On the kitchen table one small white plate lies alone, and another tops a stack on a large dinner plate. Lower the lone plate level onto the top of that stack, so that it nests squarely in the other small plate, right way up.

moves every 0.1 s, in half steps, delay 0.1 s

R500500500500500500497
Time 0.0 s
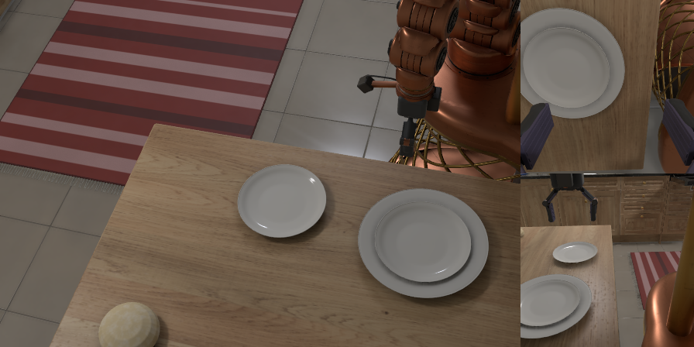C553 R542801491500600500527500596096e568710537

R493504505498498500500
R480510512494496499490
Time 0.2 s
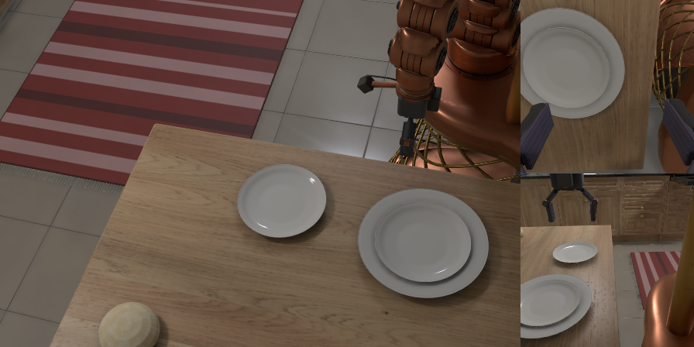C553 R542801491500600500527500596095e568710537

R461520522486494500500
R444530532480490500488
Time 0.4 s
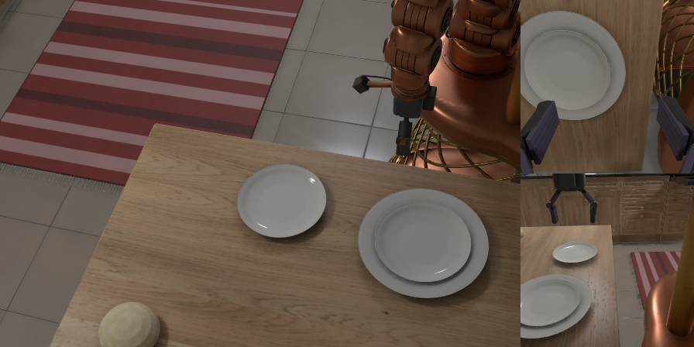C553 R539803492500600497526503597085e566711538

R429536542476488501500
R418540545472486501484
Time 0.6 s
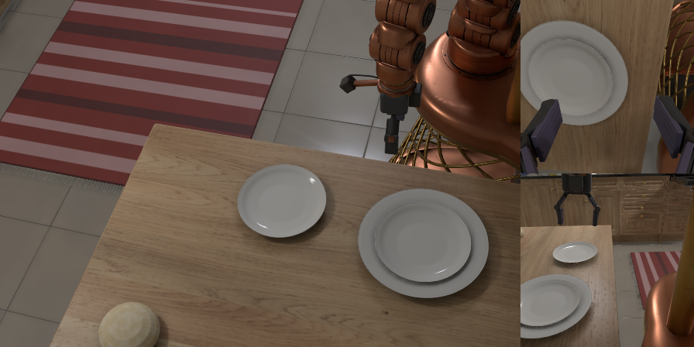C553 R533806496501599489522510597079e561712544

R416546550472484501500
R412546550470484502488
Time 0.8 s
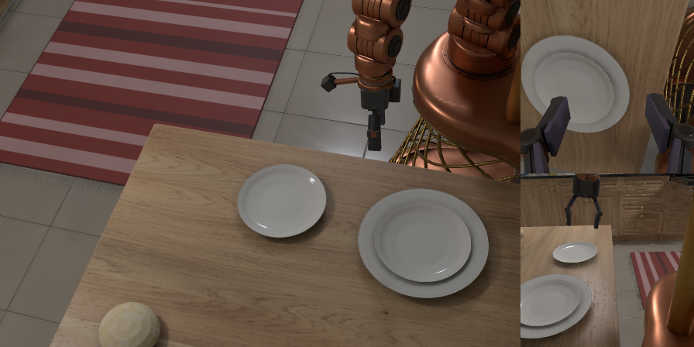C553 R524811500502598479517520596067e552714553

R412546550470484502500
R412546550472486501485
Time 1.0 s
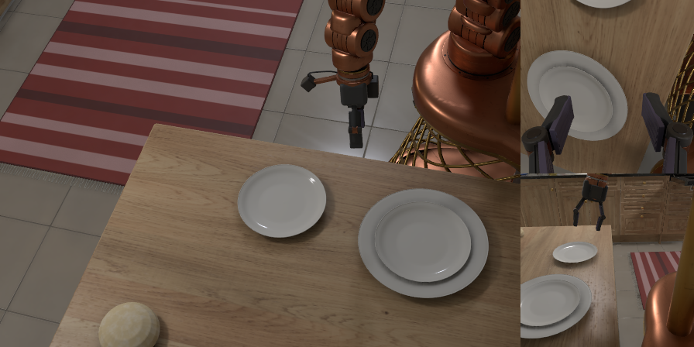C553 R515816505504595468511531594060e542719563

R412546550472486501500e414586611
R412546550470484502485
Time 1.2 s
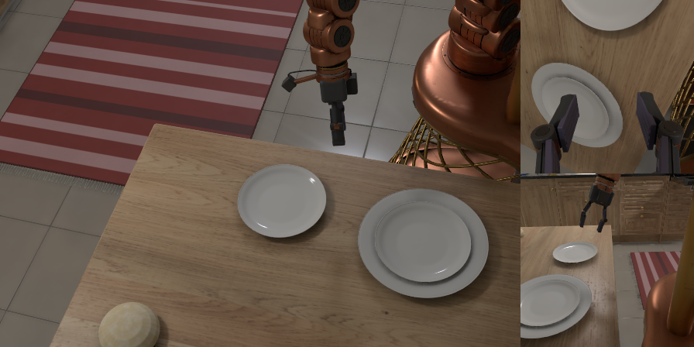C553 R505820510506591459506541591051e532727574

R412548550470484502500
R410546550472486501485e441594572
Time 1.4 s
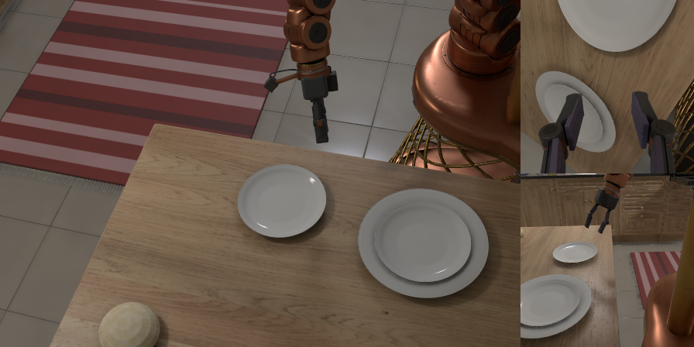C553 R496825515509586449500551586042e523737586

R414546550474486501500
R416548550474486501500e446572528
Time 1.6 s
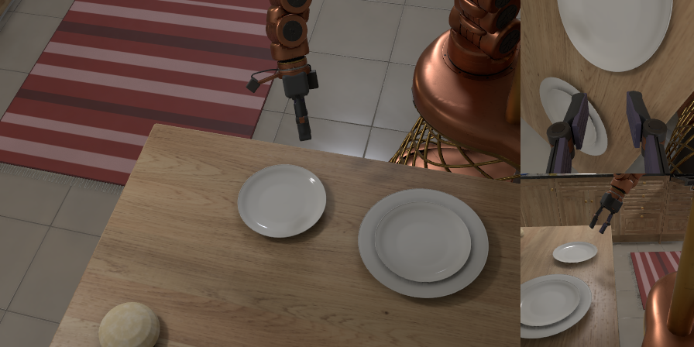C553 R487830520512580441496560580032e516748594

R422544545474486501491
R431538536478490501500e448550494
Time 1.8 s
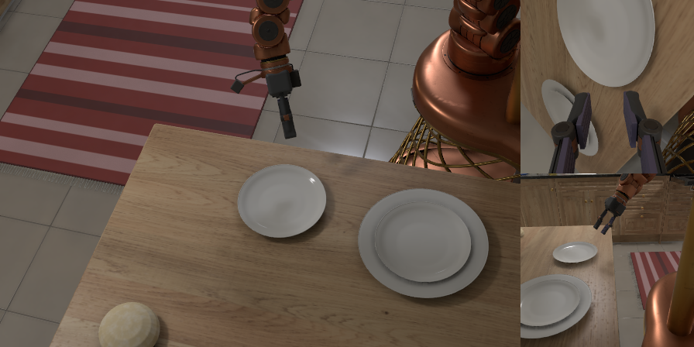C553 R478835526516573434492568573029e511756598

R444532530482490502500e450538484
R451536520484490502497e452540478
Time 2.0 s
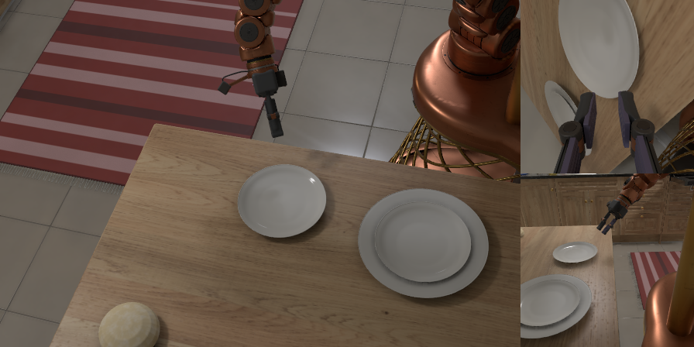C553 R472838529518568429490574567021e506762597

R465544506482490502500e454554476
R474552495484492502500e455560475
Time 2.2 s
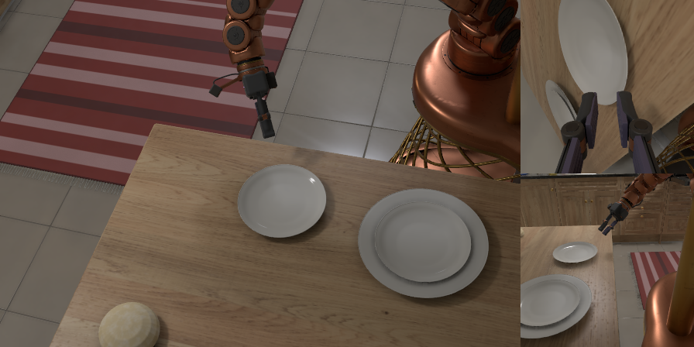C553 R466844531521562424486579560018e498770594

R489548487486492500500e466550480
R498536484490496501500e475532489
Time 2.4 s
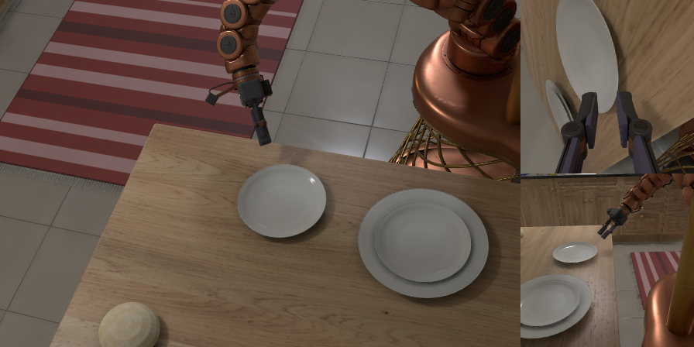C553 R464848530523558422485581556018e496773592

R503520490e488514499
R502506496
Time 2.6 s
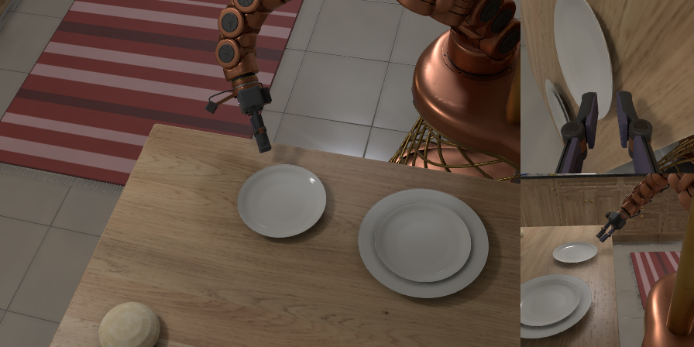C553 R465851528524556421484583553018e493777591

hold
hold
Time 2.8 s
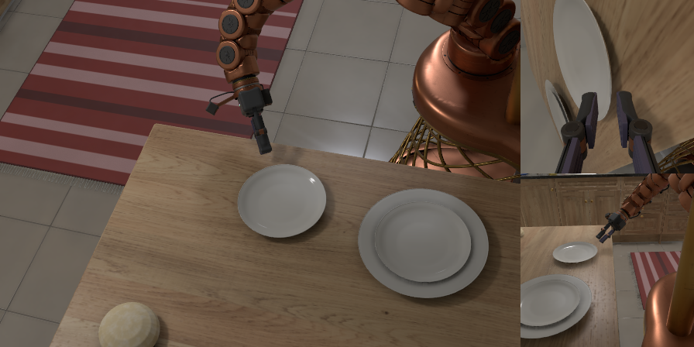C553 R465852528524556421484583553018e492778591

hold
R503508492
R506518485498500500500e491510493
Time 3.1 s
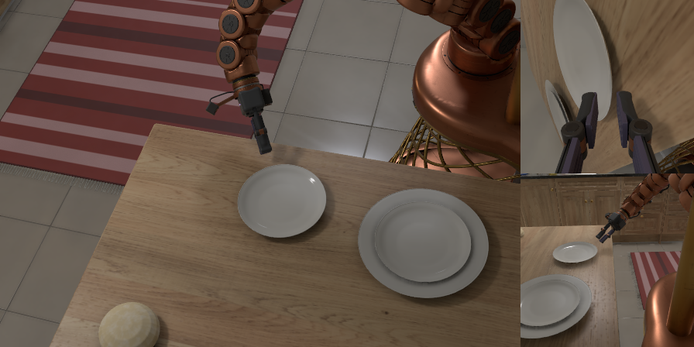C553 R465852528524556421484583553018e492777591

R507526477496500500500e485516490
R509526477496500500500
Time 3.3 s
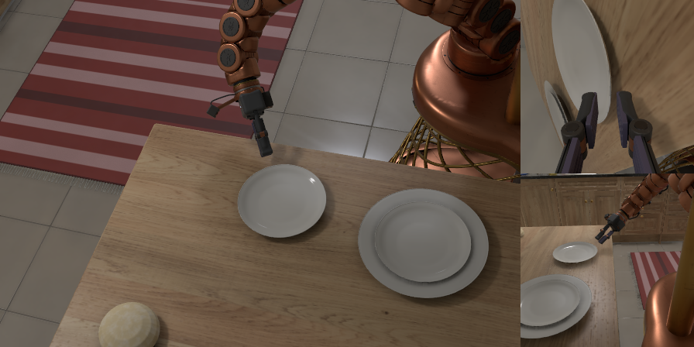C553 R465853526524555420484583553018e492778590

R509520475496500500500
R507512475
